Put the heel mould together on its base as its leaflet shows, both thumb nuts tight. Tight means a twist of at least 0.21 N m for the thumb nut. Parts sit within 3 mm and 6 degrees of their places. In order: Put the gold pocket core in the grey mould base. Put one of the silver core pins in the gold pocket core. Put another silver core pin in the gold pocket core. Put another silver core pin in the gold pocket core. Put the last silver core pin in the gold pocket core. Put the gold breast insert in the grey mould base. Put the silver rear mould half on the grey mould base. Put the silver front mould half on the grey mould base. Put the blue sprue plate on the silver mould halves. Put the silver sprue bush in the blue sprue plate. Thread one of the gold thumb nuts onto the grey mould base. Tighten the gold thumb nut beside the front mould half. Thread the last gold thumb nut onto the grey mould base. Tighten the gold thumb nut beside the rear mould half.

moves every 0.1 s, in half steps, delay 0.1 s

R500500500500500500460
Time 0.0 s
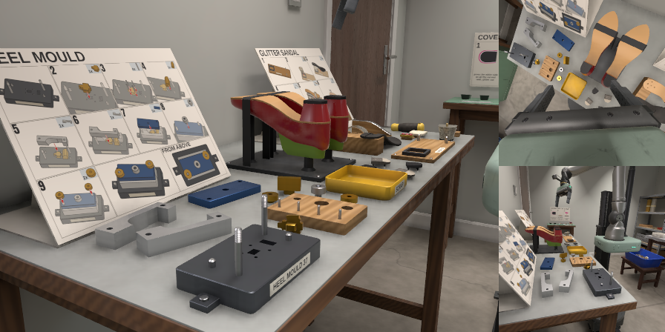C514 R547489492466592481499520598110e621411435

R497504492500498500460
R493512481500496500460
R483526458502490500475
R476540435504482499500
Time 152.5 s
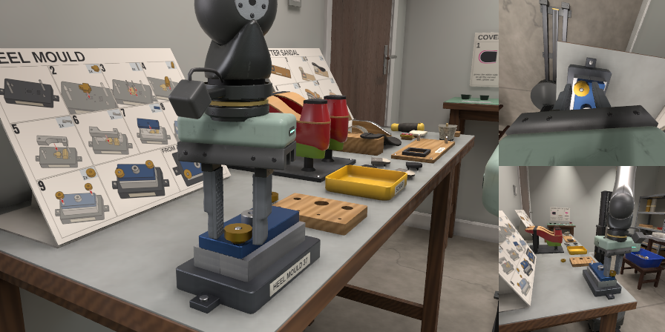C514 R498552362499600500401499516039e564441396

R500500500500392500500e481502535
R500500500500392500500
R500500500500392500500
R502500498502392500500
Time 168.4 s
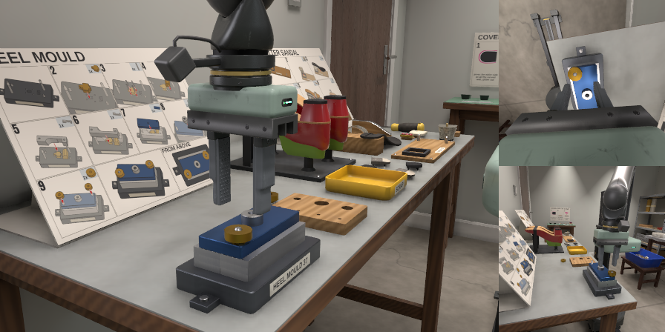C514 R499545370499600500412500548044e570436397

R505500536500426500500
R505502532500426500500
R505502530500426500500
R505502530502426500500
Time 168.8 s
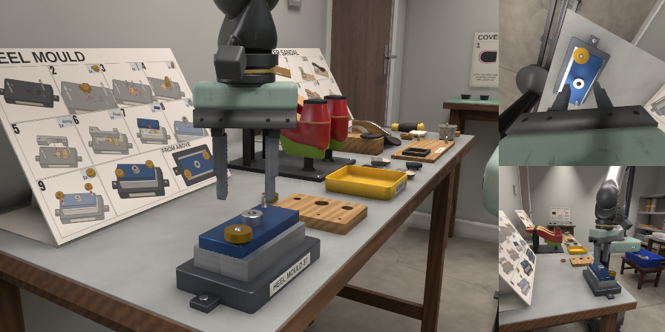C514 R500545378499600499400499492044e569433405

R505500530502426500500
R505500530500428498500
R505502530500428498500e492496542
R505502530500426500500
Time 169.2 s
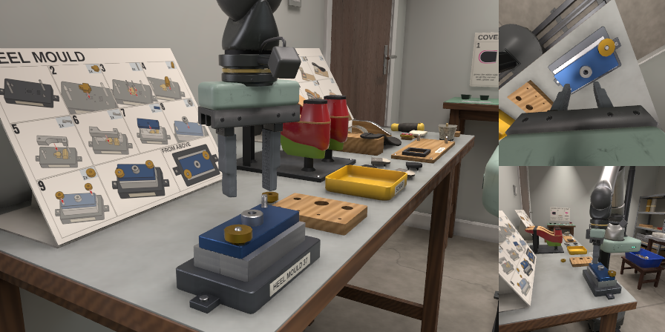C514 R501545384500600500420500440044e568432413

R505502532500426500500
R505502534500426500500
R506502540500428500500
R505500548500428500500
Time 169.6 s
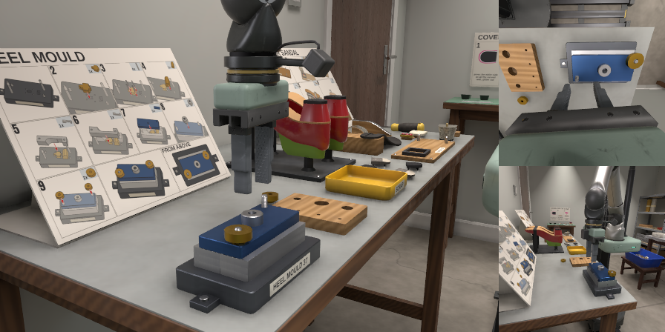C514 R502546392500600500465500406044e568431421

R507502560500432500500
R511504585502458500500
R516504607e518488554
R518504615
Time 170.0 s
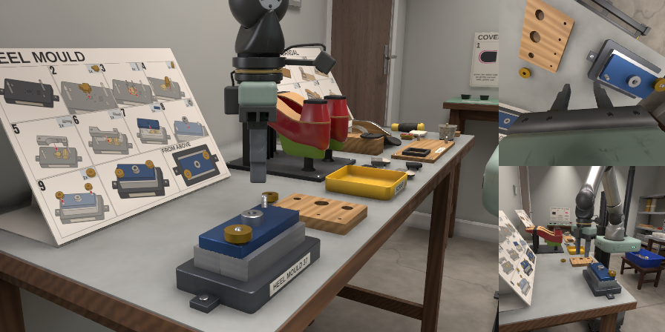C514 R505546410500600500497500400044e570429431

R516504615
R515506613
R515510609500500500500
R513524585
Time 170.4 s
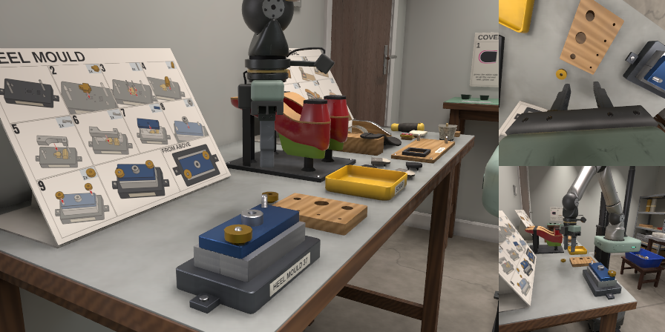C514 R508548435500600500497500400044e574427442

R511538557
R503538530
R502528512
R500514502
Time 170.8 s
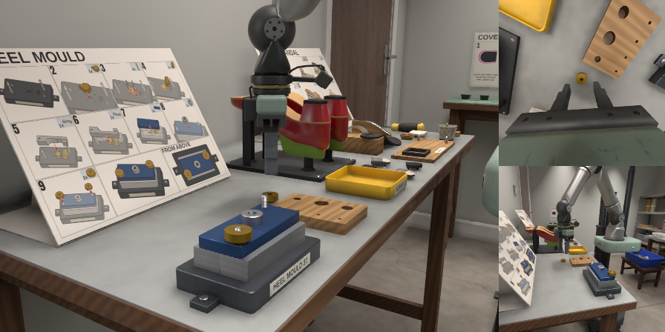C514 R510555443500600500497500400044e571430446

hold
hold
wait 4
R500516500500500500503
R498534500
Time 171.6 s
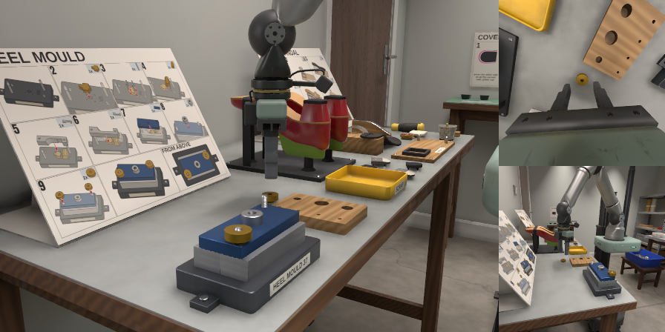C514 R509556443500600500497500400044e570431446

R498546500
R500548500500498500500e471526510
R500536500
R500520500
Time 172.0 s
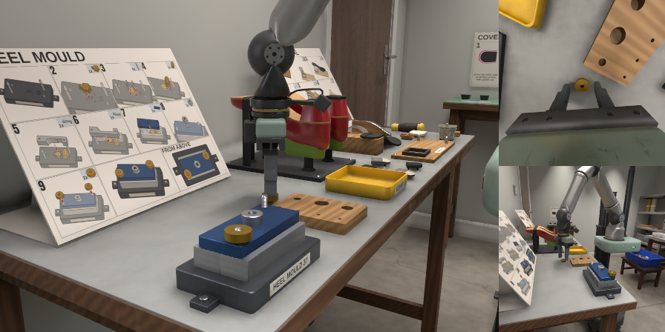C514 R509566443500600500497500400047e564436447

R500508498
hold
hold
R500500500
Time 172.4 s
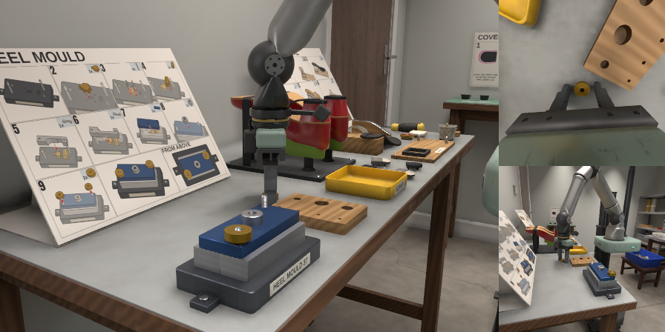C514 R509568443500600500498500400047e564437447

R500500500500500500460
R500500500500500500460
R500500500500500500461
hold
R500498500
R500486498500498500500
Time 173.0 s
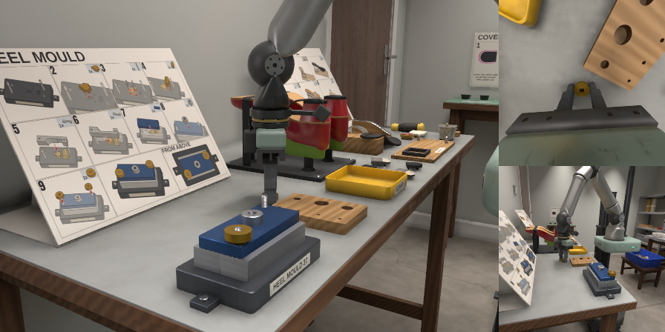C514 R509568443500600500498500400029e564437447

R499470492500492500500
R498460472500470500500
R496454450500448500500
R497460442500436500500
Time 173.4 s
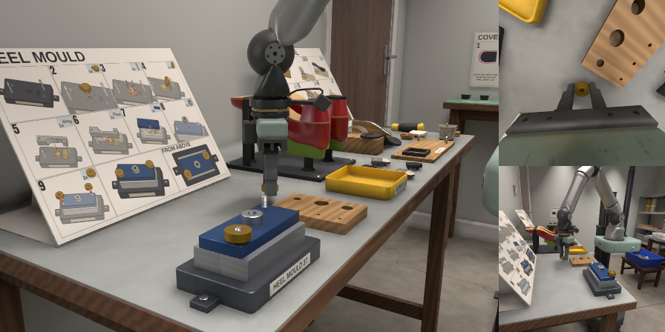C514 R509561439500600500514500401029e568433446

R497470444500430500500
R496478448500428498500
R497482452500426498500e497502509
R495484454500426500500e498504510
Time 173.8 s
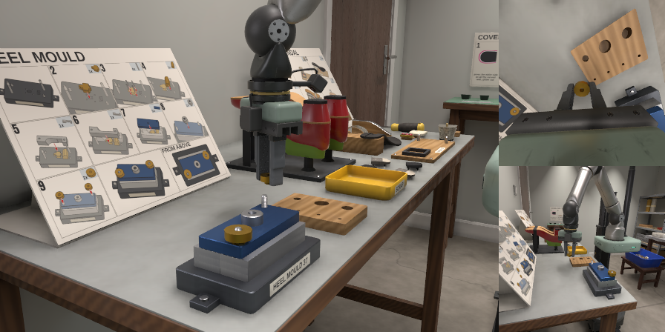C514 R508554427500600500563500422029e569432446

R495484454500428500500e497504507
R497482454500428500500e497504505
R497482454498428500500e495504507
R497484454498428500500e493506505
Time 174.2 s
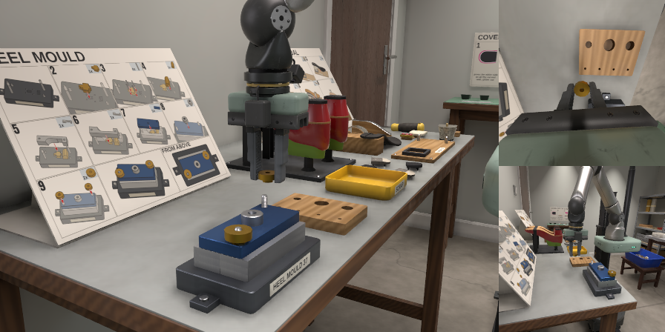C514 R507550416500600500595500469029e568433447

R495484454500428500500e490508503
R497482452500428500500e488510504
R496480448500428500500e488512502
R495480444500430500500e486514498
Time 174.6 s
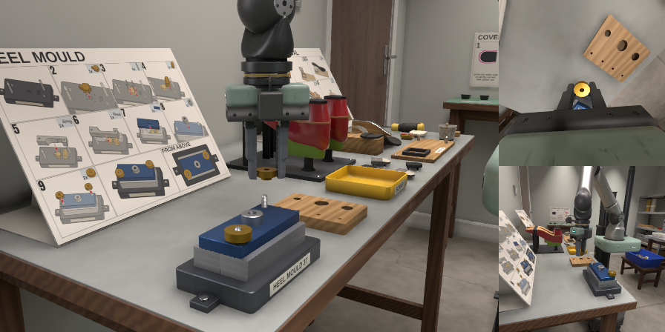C514 R506546406500600500597500524029e566435448

R497482440500434500500e481514495
R495490442500448500500
R496500450500464500500
R497510470498480500500
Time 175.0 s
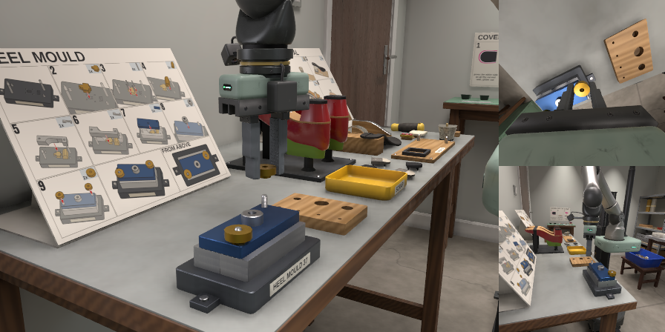C514 R505544393500600500577499564029e561438445

R500516490
R500510500
hold
R500500500
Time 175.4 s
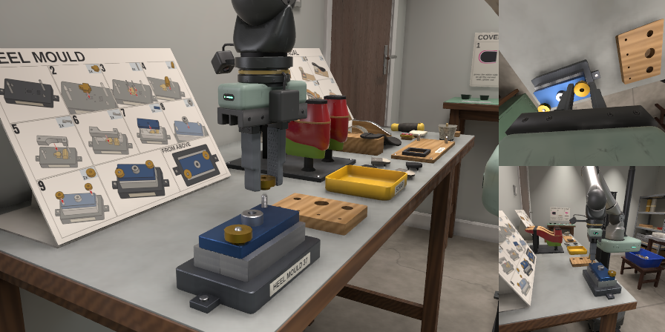C514 R505546391500600499573500568029e560439445

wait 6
R500502500
R500506500
R500510500
R500510500
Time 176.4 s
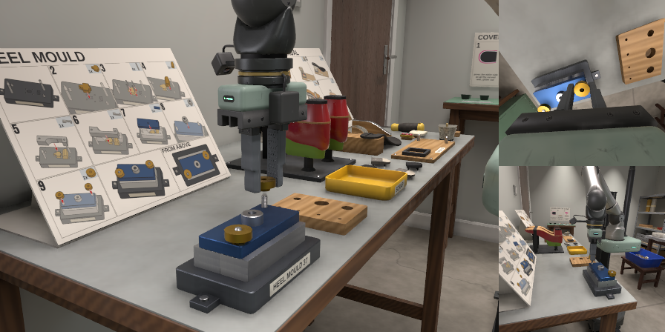C514 R505547391500600500573500568029e559440445

R500508500
R500508500
R500510500
R500512500
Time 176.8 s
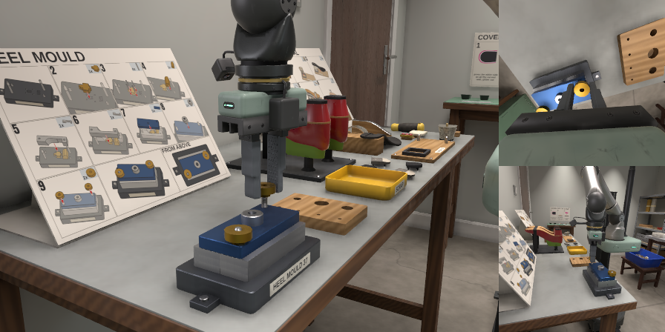C514 R505549391500600499573500568029e558441445

R500510500
R500510500
hold
R500500500
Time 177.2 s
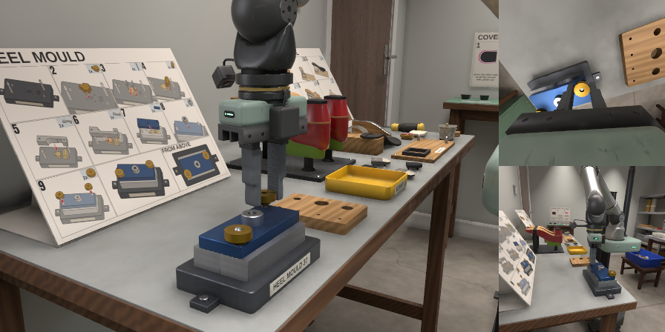C514 R505551390500600500573500568029e558441444

hold
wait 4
R498500502500516500500
R498500502500536500500
R498500502500566500500
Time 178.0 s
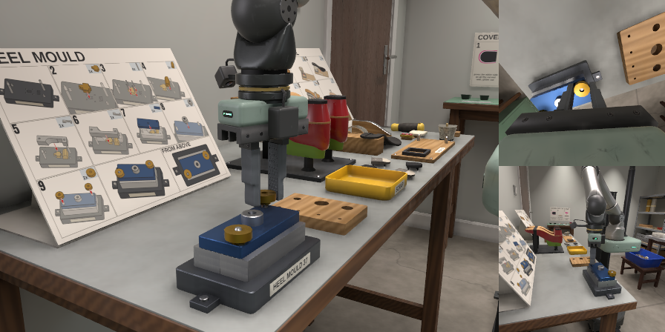C514 R505551390500600499582500558029e558440443

R498500502500594500500
R498500502502606500500
R498500502502608500500e513484466
R498500502500610500500
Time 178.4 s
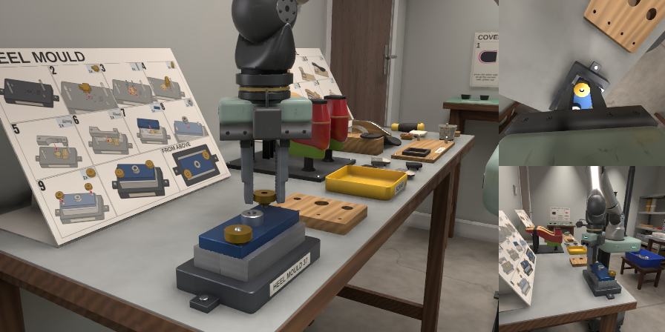C514 R505551390500600500599500486029e561436435

R498500502500610500500
R498500502502608500500
R498500502500610498500
R498500502500610500500e510492470
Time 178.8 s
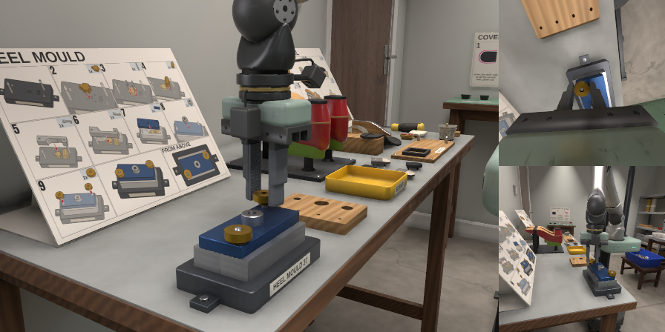C514 R505551390500600499555499417029e564433427

R498500502500608500500
R498498502500608500500
R498498502502608500500
R498498502500608500500
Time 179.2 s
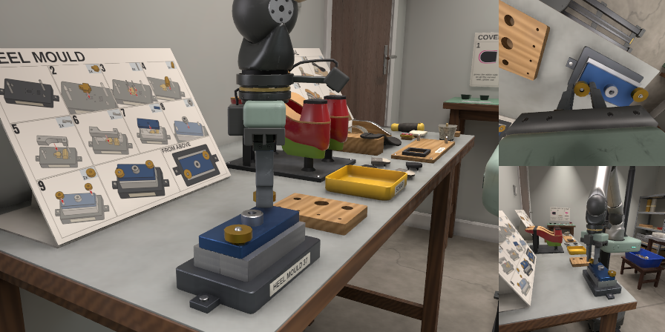C514 R505551390500600500476500403029e566432420

R498498502500610500500
R498498502500610500500
R498498502500608500500e508498472
R498498502500608500500
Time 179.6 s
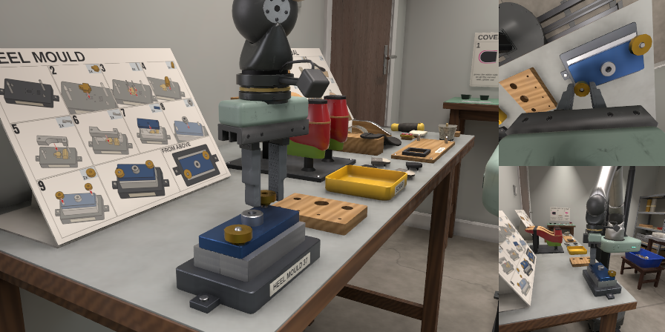C514 R505551390500600499412500452029e569431413

R498498502500608500500
R498498502502608498500
R498498502502608498500
R498498502500608500500e510502472
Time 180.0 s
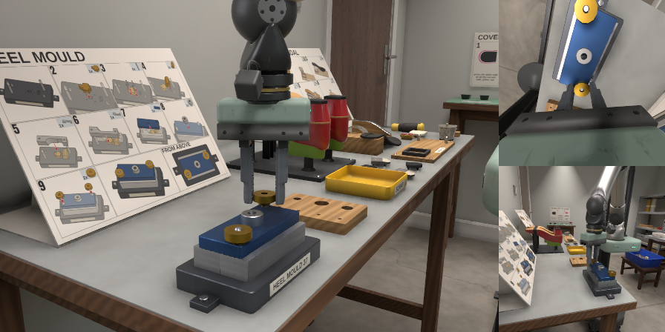C514 R505551390500600499406501533029e571432405

R498498502500600500500
R498498502502562500500
hold
hold
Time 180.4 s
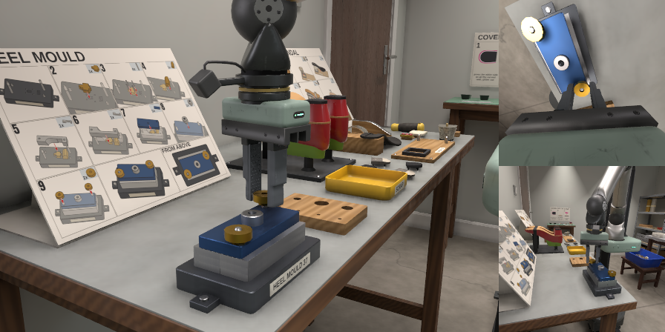C514 R505551390500600500432501573029e572432401

R498498502500500500500
hold
R500500500
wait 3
R500500502500484500510
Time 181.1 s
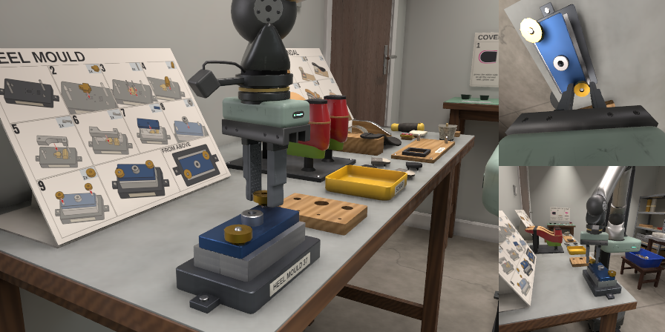C514 R505551390500600500432501574029e572432401

R498500502500464500509
R498500502500432500500
R500500500500404500500
R500500500500394500500
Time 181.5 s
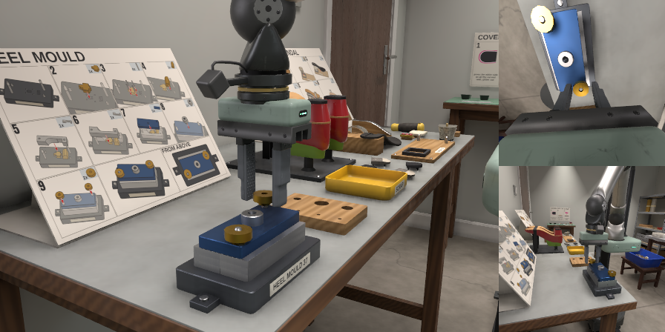C514 R505551391500600500409500542038e571432405

R500500500500392500500
R500500500500392500500e490498538
R502500500498392500500
R500500500498392500500
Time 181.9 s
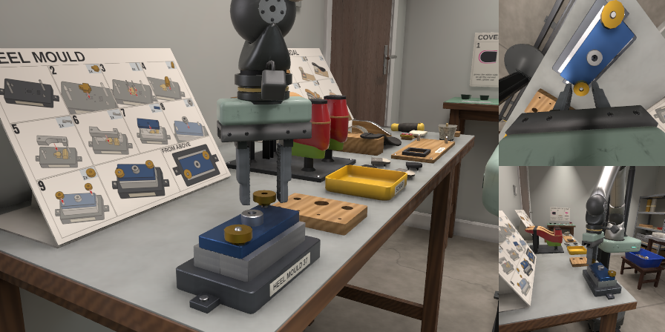C514 R505551391500600500408500462038e569431413

R500500498500394500500
R500500500500394500500
R500500500500392500500e487504536
R500500500500392500500
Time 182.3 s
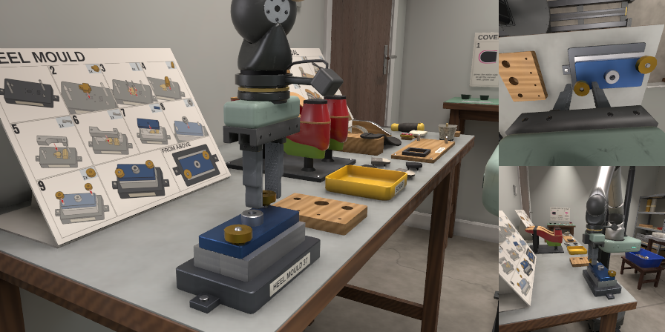C514 R505551391500600500466500406038e566432419

R500500500500392500500
R500500500500392500500
R500500500500392500500
R500502500500394500500e488512540
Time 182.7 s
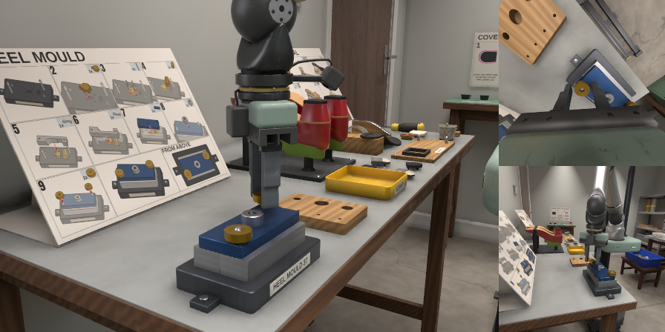C514 R505551391500600500547500412038e564433426

R500502500500392500500
R500500502500392500500
R500500500498392500500
R500500500500392500500
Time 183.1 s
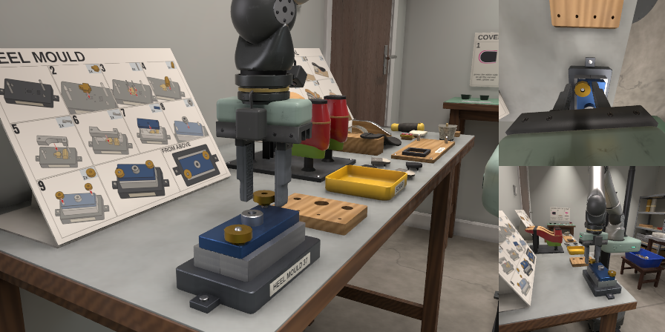C514 R505551391500600500597500475038e561436435

R500500500500394500500e486518539
R500500498500394500500
R498500502500400500500
R500500500500438500500
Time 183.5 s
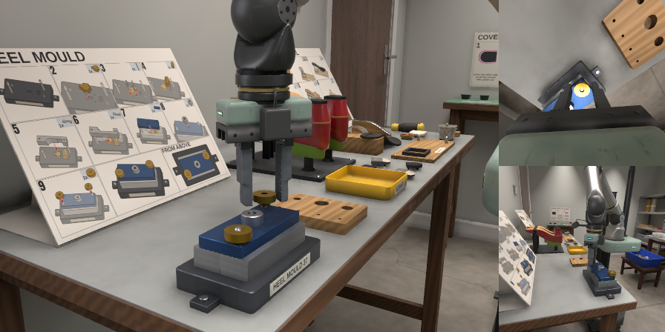C514 R505551391500600500584500554038e558441443

R500500500500480500500
hold
hold
R500500500500516500462
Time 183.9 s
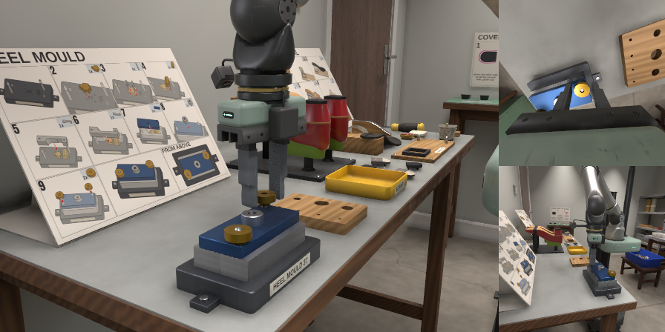C514 R505551391500600500573500568038e558441443

R500500500500536500500
R500500500500566500500e507488483
R500500500500594500500
R500500498500606500500
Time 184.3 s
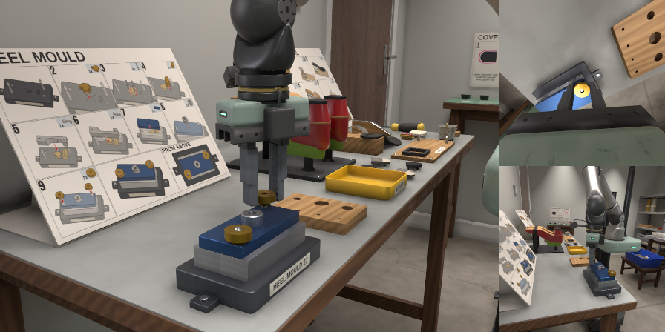C514 R505551391501600500593500536029e559438439

R500500498500608500500
R498500498500608500500
R498500498500608500500e511488468
R498500498500608500500
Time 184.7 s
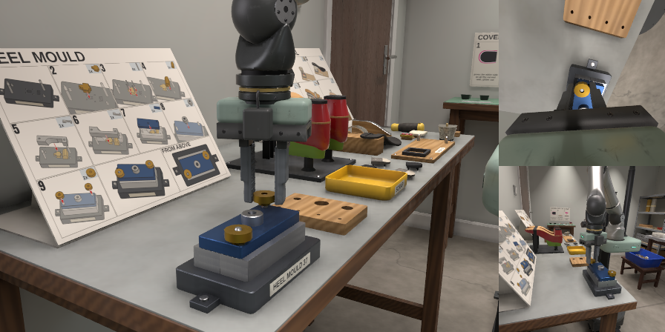C514 R506551391500600500589500455029e563435431

R496500499500608500500
R496500499500608500500
R496500501500610500500
R496500501500608500500e510494470
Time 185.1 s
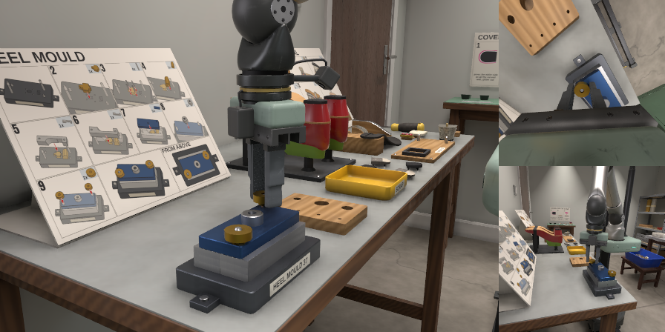C514 R506551391501600500527500404029e565433423

R496500501500608500500
R494500501500608502500
R494500503500608502500
R496500503500608500500e510498472
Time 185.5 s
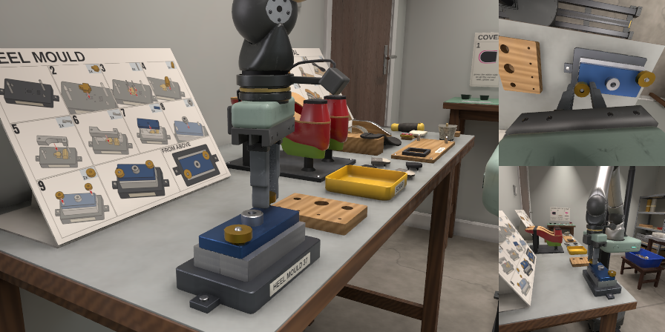C514 R506551390500600499448500415029e568431415

R497500505502610500500
R497500505502608500500
R497500505502608500500
R497500505502608500500
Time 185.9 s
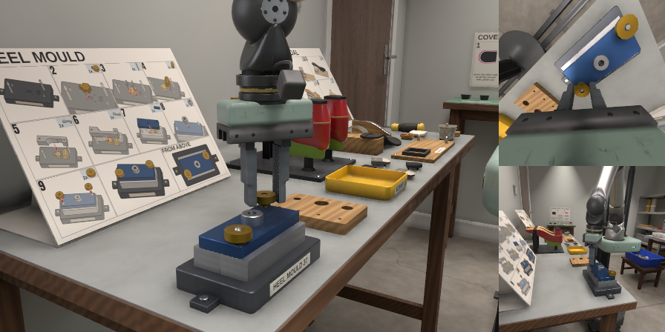C514 R505551390500600499402500481029e570431408

R499500504502610500500e508502471
R499500504502608500500
R499500504502600500500
R501498504500562500500
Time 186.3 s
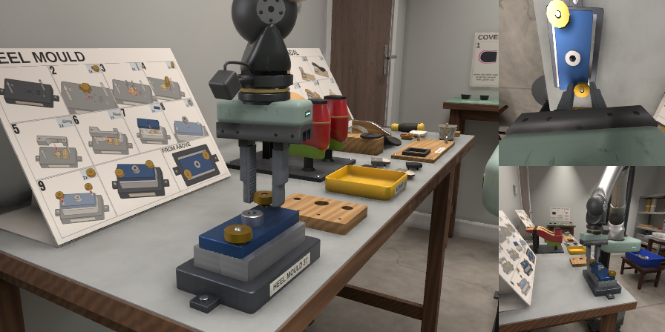C514 R505551390500600499420500560029e572432401

R501498504500520500500
hold
R501498504502500498500
hold
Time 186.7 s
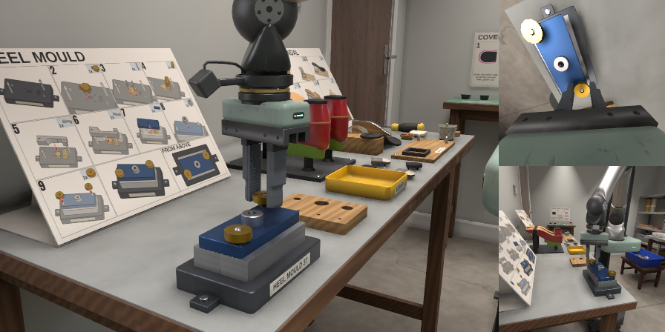C514 R505551390500600499432500573029e572432401

hold
R501500504500484500510
R501500504500462500509
R501500504500432500500
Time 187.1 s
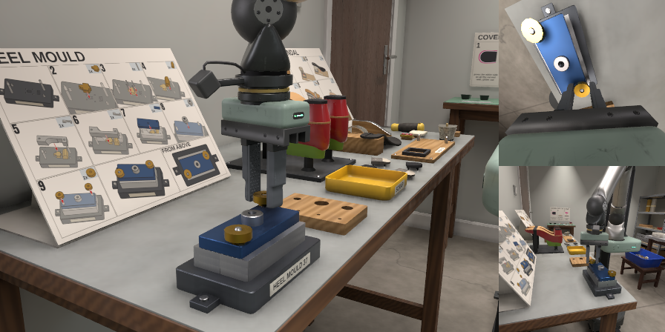C514 R505551390500600499426500568039e572432402

R500502500500404500500
R500502500500394500500e487498536
R500500500500392500500
R500498500500392500500
